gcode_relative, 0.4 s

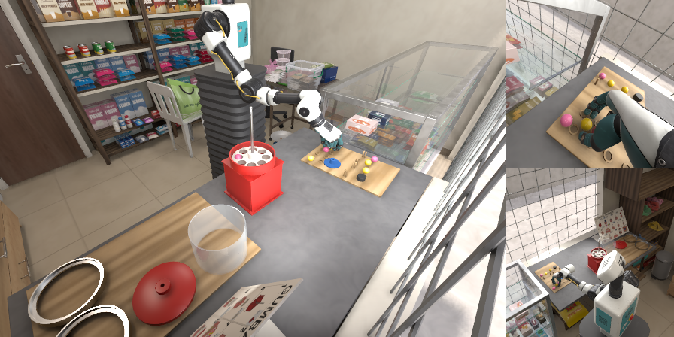R 639 -141 29, -1 26 -96, 100 3 0, 33, tips 15 23 125, 24 71 126, 7 71 125, -10 40 66, -22 39 60. Base. Camera 863 -1052 584, -46 64 -61, 82 57 -3

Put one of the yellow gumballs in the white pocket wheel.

G91 G1 X-0.3 Y0.7 Z-2.0 A0.0 B0.0 C0.0 S21.5
M100 (thumb) -0.1 7.1 0.0
M100 (index) 0.0 -7.1 0.0
M100 (middle) 0.0 -4.0 0.0
